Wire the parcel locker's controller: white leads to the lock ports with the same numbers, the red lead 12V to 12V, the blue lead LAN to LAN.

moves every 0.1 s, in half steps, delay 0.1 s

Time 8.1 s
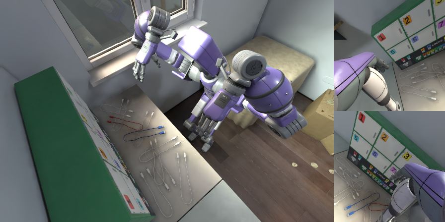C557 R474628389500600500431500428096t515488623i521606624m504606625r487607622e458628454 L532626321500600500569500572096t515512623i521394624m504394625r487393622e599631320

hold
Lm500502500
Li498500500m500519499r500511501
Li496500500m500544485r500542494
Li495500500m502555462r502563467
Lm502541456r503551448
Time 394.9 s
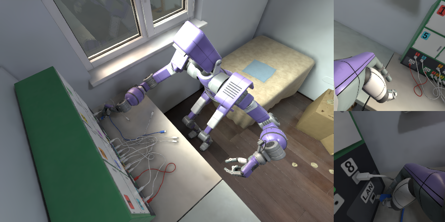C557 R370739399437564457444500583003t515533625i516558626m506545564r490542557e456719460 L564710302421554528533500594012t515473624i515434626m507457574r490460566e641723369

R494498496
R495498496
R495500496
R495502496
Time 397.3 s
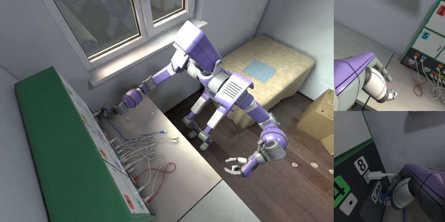C557 R365739395437565459445499583001t514536624i516558627m506545563r490543556e455717453 L564710302421554528533500594012t515473624i515434626m507457574r490460566e641723369

hold
hold
R497500495t505531486i507466483
R498500501t503516494i503481492m500500502r500498504
R498500501t502499499i501500498m500499506r501497507e496494509
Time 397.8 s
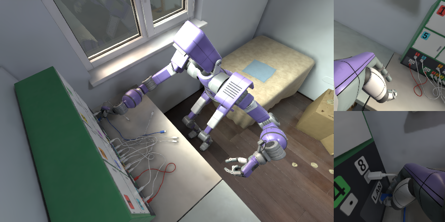C557 R365739395437565458444499583001t514535624i516558627m506545563r490543556e455717453 L564710302421554528533500594012t515473624i515434626m507457574r490460566e641723369

Rt501493500i499507499m500499506r500499507
Rt501493500i499508499r500499506
Rt501493500i499508499m500500502
Rt500498500m500500502
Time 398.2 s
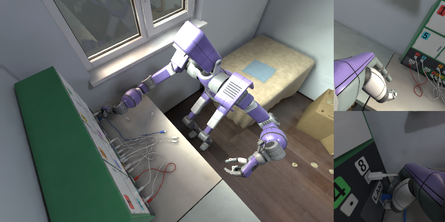C557 R365738395437565458444499583011t515528624i515565625m507544569r490541565e455716454 L564710302421554528533500594012t515473624i515434626m507457574r490460566e641723369

Ri500504500m500500502
Ri500502501m500500502
Rm500500502
R501500502i500499500
R510492506i500497500m500500502
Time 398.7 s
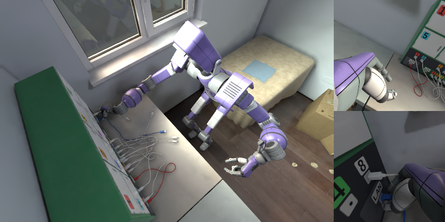C557 R365738395437565458444499583014t515527624i515569625m507544573r490540566e455716454 L564710302421554528533500594012t515473624i515434626m507457574r490460566e641723369

R520480512i500497500
R539468519500496500500i500497500
R556462521500490500500
R575462520500484500500
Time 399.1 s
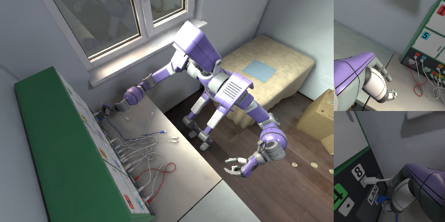C557 R373733399438565456441499581013t515527624i515566625m507544574r490540566e455718462 L564710302421554528533500594012t515473624i515434626m507457574r490460566e641723369

R593464515499478498500e509504576
R602470502499474498500e510500569
R602480489500472500500e513500552
R601486473500470500500e514504536
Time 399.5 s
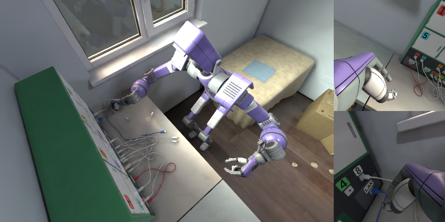C557 R393726399447565446428500570013t515527624i515566625m507544574r490540566e458719476 L564710302421554528533500594012t515473624i515434626m507457574r490460566e641723369

R602490462500466500500e512506523
R598494455499466498500e508508512
R594496450499466498500e505508502
R592496447499464498500e506510495
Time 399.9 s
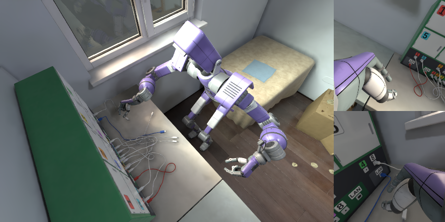C557 R415724390461565434414500551013t515527624i515566625m507544574r490540566e460720479 L564710302421554528533500594012t515473624i515434626m507457574r490460566e641723369

R591496445500464500500e505510488
R591496445500466500500e504512482
R591496445499466498500e503514476
R591496445499468498500e504516469
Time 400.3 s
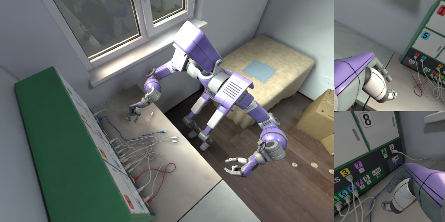C557 R432724380477565427405500531013t515527624i515566625m507544574r490540566e461722477 L564710302421554528533500594012t515473624i515434626m507457574r490460566e641723369

R593496444498470501500e507518461
R592498447498474501500e510520454
R591502449499474498500e513522451
R584504453499474498500e512518458
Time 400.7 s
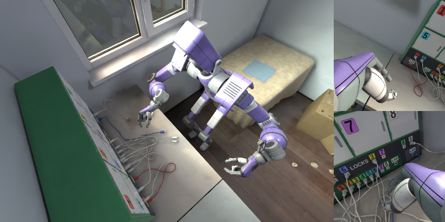C557 R453723368492564424401500510013t515527624i515566625m507544574r490540566e462726468 L564710302421554528533500594012t515473624i515434626m507457574r490460566e641723369

R570508462500474500500e511512472
R549508473500470500500
R531508482500464500500
R518506491500462500500
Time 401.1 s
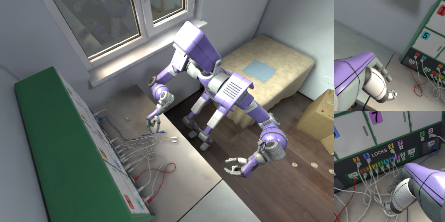C557 R467725360511564424401500485013t515527624i515566625m507544574r490540566e464728464 L564710302421554528533500594012t515473624i515434626m507457574r490460566e641723369

R512506494499462498500e478470540
R512506492499462498500
R512506492499460498500
R512506492500460500500
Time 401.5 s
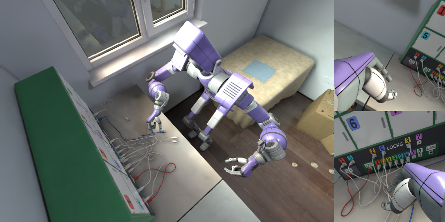C557 R471726359530564429408501462013t515527624i515566625m507544574r490540566e460724470 L564710302421554528533500594012t515473624i515434626m507457574r490460566e641723369

R510506493500460500500
R511506490500460500500
R510506493500462500500
R512508492500462500500
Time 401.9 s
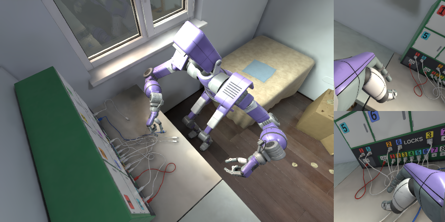C557 R475728357551564443425501434013t515527624i515566625m507544574r490540566e455716474 L564710302421554528533500594012t515473624i515434626m507457574r490460566e641723369

R512508492499462498500e478464496
R511508490499462498500
R511508490500462500500
R513510491500460500500
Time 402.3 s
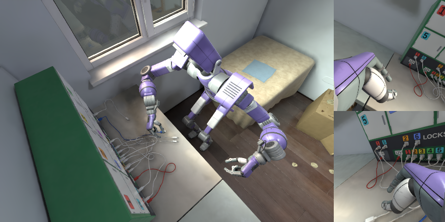C557 R477729356563564456442501418013t515527624i515566625m507544574r490540566e452710472 L564710302421554528533500594012t515473624i515434626m507457574r490460566e641723369

R513510491500460500500
R515512490500460500500
R517514489498462501500
R517516489498466501500
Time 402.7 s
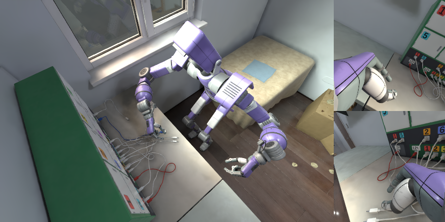C557 R481732355574564478471500404013t515527624i515566625m507544574r490540566e450709463 L564710302421554528533500594012t515473624i515434626m507457574r490460566e641723369

R513518491500472500500
R511524495500482500500
R508528498
R504520500
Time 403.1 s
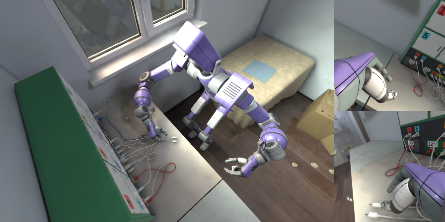C557 R483736354576564488485500401013t515527624i515566625m507544574r490540566e452712458 L564710302421554528533500594012t515473624i515434626m507457574r490460566e641723369

hold
R500502500
hold
R502502499
R511504499
R521508496
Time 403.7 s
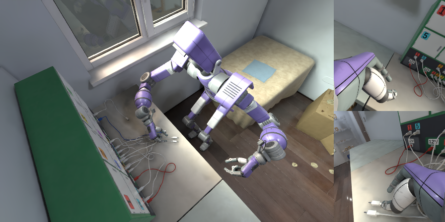C557 R484738354576564488485500401013t515527624i515566625m507544574r490540566e453713458 L564710302421554528533500594012t515473624i515434626m507457574r490460566e641723369

R533512494
R541518493500498500500
R541522493
R533526494
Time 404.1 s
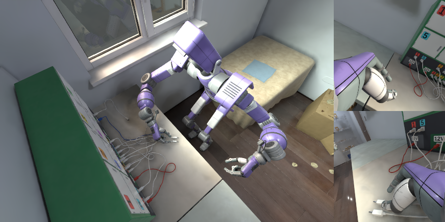C557 R491741353576564489486500401013t515527624i515566625m507544574r490540566e454716456 L564710302421554528533500594012t515473624i515434626m507457574r490460566e641723369

R521526498501500502500
R511522499
R504520500
R502520499
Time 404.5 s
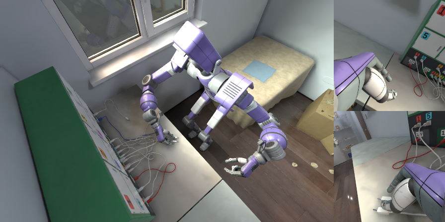C557 R495745352576564489486500401012t518528624i515566625m507544574r490540566e455717456 L564710302421554528533500594012t515473624i515434626m507457574r490460566e641723369

R501514502t495497501
R501510502t495496501
hold
Rt498498500
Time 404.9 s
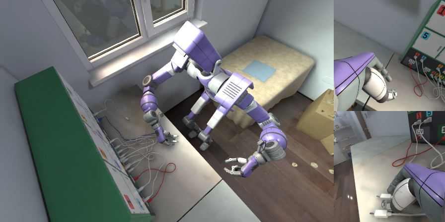C557 R495747352576564489486500401011t516528625i515566625m507544574r490540566e456719455 L564710302421554528533500594012t515473624i515434626m507457574r490460566e641723369

hold
Rt498502500i500498500
Rt499505500i500496500
hold
Rt499506500i500495500
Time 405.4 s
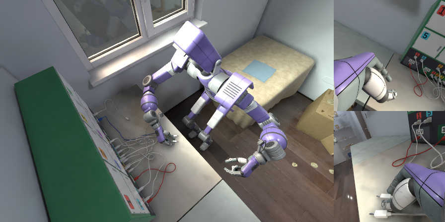C557 R495748352576564489486500401007t516531625i515563625m507544574r490540566e456719456 L564710302421554528533500594012t515473624i515434626m507457574r490460566e641723369

Rt499505500i500495500
Rt499505500i501495500
Rt499506500i501495500
Rt499505498i501496498
Rt499510496i501491496m500499498r500500498
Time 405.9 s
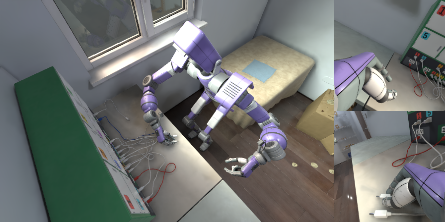C557 R495747352576564489486500401002t516535626i516559626m507544574r490540566e456719456 L564710302421554528533500594012t515473624i515434626m507457574r490460566e641723369

Rt500515494i502486494m500500497r500500497
Rt499510496i501490497
Rt499506498i501494499m500500497r500500497
Rm500500497r500500497
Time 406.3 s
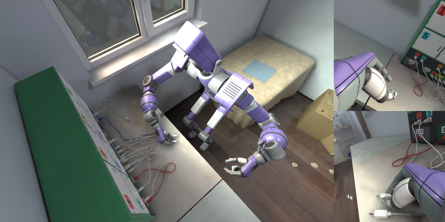C557 R495748352576564489486500401000t516536624i516559625m507544571r490540563e456719456 L564710302421554528533500594012t515473624i515434626m507457574r490460566e641723369

Rm500500497
Ri501494498m500500497r500501497
R500498500
R500486500m500500497
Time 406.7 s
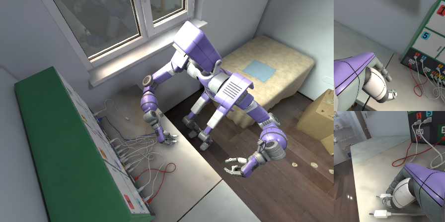C557 R495748352576564489486500401001t516536624i516559626m507544568r490540560e456719456 L564710302421554528533500594012t515473624i515434626m507457574r490460566e641723369

R498474501500502500500e488482504
R493466504502512499500
R487464509504522498500
R480468513508530498500
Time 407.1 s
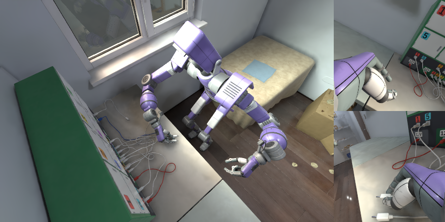C557 R494742352575564485480501402001t515536624i516559626m507544565r490541558e453714458 L564710302421554528533500594012t515473624i515434626m507457574r490460566e641723369

R476472514510534497500
R474476515509536495500
R474480515507538496500t501506499r500501499
R476484514507538496500
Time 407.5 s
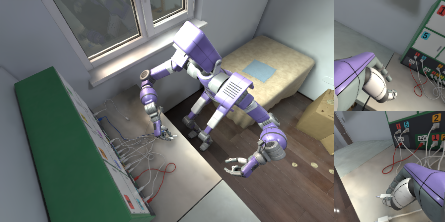C557 R489737355571564471457508410001t515536624i516559626m507544565r490541558e452711466 L564710302421554528533500594012t515473624i515434626m507457574r490460566e641723369

R476486514508538494500
R473490514508538494500t501506498
R473490514506538495500
R477492512505536493500
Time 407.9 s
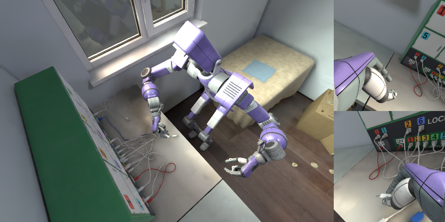C557 R483734357563564456434514426001t516535625i516559625m507544565r490542558e453713470 L564710302421554528533500594012t515473624i515434626m507457574r490460566e641723369

R475492513505536493500
R475494513507538492500
R475494513505538493500e505508502
R476494510505536493500e504508498
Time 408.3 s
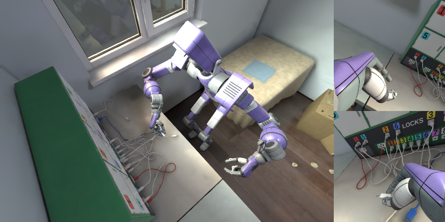C557 R477732359552563443418521447001t516535624i516559625m507544565r490542558e455715472 L564710302421554528533500594012t515473624i515434626m507457574r490460566e641723369

R474496511504538491500e506510495
R474496511503538492500e508512494
R472496512503536492500e505512493
R469498514503536492500e504510491
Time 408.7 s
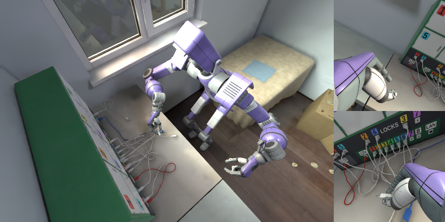C557 R472731361541562433409526469001t516535624i516559625m507544565r490542558e456717471 L564710302421554528533500594012t515473624i515434626m507457574r490460566e641723369

R464498514502538490500
R455496514503536492500
R444498517501536493500
R426498522500536496500
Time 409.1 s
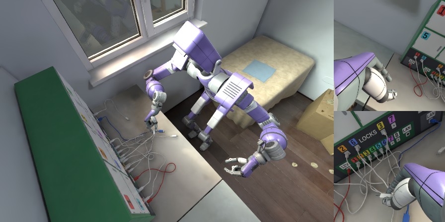C557 R462730364523561424406533498001t516535624i516559625m507544565r490542558e457719470 L564710302421554528533500594012t515473624i515434626m507457574r490460566e641723369

R413498527501536497500e496488513
R414498526501536497500e493486508
R420498523501538497500
R429498518502538499500
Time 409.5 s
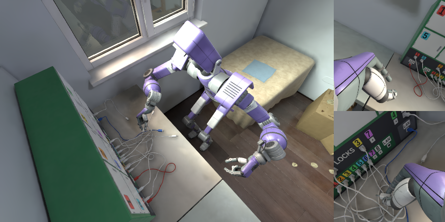C557 R444730369504560420409536522001t517535624i516559625m507544565r490542558e456717471 L564710302421554528533500594012t515473624i515434626m507457574r490460566e641723369

R431498515500538500500
R433500509499538498500
R436502501499538498500
R435504486501540497500e496500444
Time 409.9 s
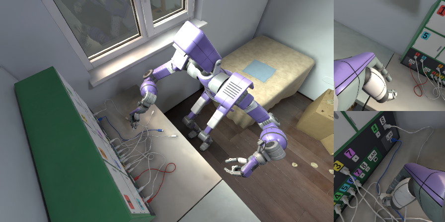C557 R430730372486560422418537543001t517535624i516559625m507544565r490542558e456718468 L564710302421554528533500594012t515473624i515434626m507457574r490460566e641723369

R440510470501540497500t500507498i501493498e497498428
R446518451499538498500
R450526438500538500500
R457530437500532500500t500508497i501492497m500500499
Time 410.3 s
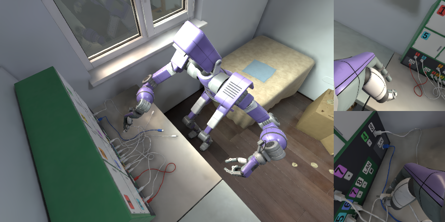C557 R415733365463561430437539567001t517535624i516559625m507544565r490542558e457718448 L564710302421554528533500594012t515473624i515434626m507457574r490460566e641723369

R461534446500526500500t500510497i501490497r500501499
R467530461498516501500t501511497i502489496m500501498
R476520474t501512496i502488496r500501499e504490469
R486510487t501514496i503486495r500500499
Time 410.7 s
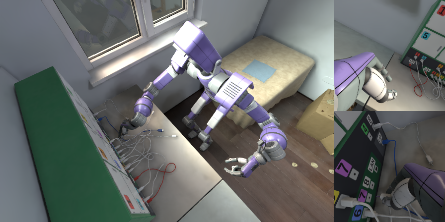C557 R407739355452561436448539576001t517536624i516558625m507545564r490543557e460717435 L564710302421554528533500594012t515473624i515434626m507457574r490460566e641723369

R495502496500500500500t500511496i502489496
Rt500507498i501493498
Rt500505498i500494498
Rm500499501r500500501
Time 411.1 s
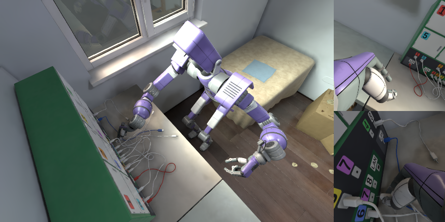C557 R406739354452561437448539576001t517536624i516558625m507545563r490543556e460716435 L564710302421554528533500594012t515473624i515434626m507457574r490460566e641723369

R498498496500498500500
R494496492503496501500m500499502r500499502
R493496490
R495500494
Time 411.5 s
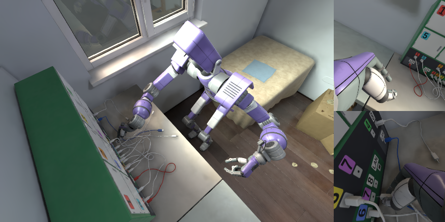C557 R405739353453561436447538576001t517535624i516558625m507544564r490542557e459715433 L564710302421554528533500594012t515473624i515434626m507457574r490460566e641723369

R495500496
R496502497
R496504497
R495504498
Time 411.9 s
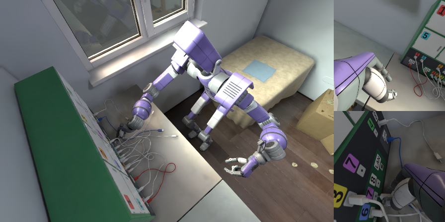C557 R404739352453561436447538576001t517535624i516558625m507544565r490542558e460715433 L564710302421554528533500594012t515473624i515434626m507457574r490460566e641723369

R494500496
R495498496
Rt500507498i501493497
Rt500509498i501491497m500501499r500501499
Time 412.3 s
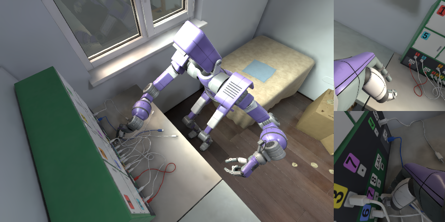C557 R403739351453561436447538576001t516535624i516558625m507544565r490542558e460715432 L564710302421554528533500594012t515473624i515434626m507457574r490460566e641723369

Rt501510497i502490496
Rt502512496i502488496m500501498r500501498
Rt502513496i502486495
R500500500
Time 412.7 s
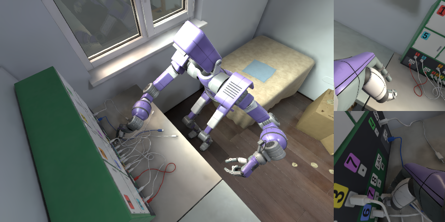C557 R403739351453561436447538576001t516536624i516558625m507545564r490543556e460715432 L564710302421554528533500594012t515473624i515434626m507457574r490460566e641723369

R504500503
R505500504
R504498503t501509497i501491497
R500496500t501506499i501495499
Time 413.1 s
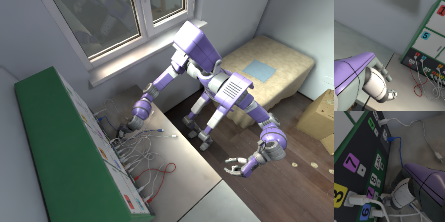C557 R404739352453561436447538576001t516536624i516558625m507545563r490543556e460715433 L564710302421554528533500594012t515473624i515434626m507457574r490460566e641723369

R496498497m499499501r500499501
R493500495i501494498
R493500495m500499502
Rt500506498i501493498m500500501r500500501
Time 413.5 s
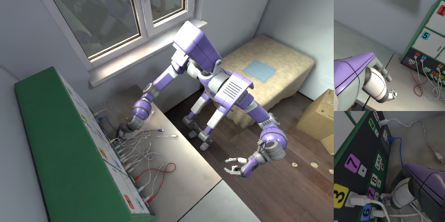C557 R403739351453561436447538576001t517536625i516559625m506544564r490542557e460715432 L564710302421554528533500594012t515473624i515434626m507457574r490460566e641723369

Ri501494498
R497502499t501507498i501492498
Rt501509497i501491497m500501499r500500499
Rt502510497i502489497
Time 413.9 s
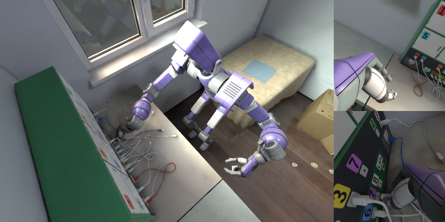C557 R403739351453561436447538576001t516536624i516559625m506544565r490542557e460714432 L564710302421554528533500594012t515473624i515434626m507457574r490460566e641723369

Rt502514495i503485494
R497502495t503524490i505476489
R495502494t504531485i506469484
R494502492t504531485
